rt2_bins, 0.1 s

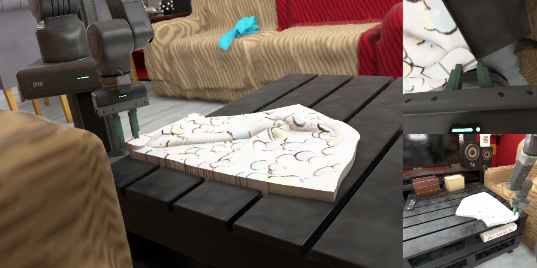R 475 192 507, 0 0 -100, 36 -93 0, 22. Camera 1322 308 804, -94 5 -34, 10 99 -13

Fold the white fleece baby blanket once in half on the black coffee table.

0 128 129 132 128 128 128 203
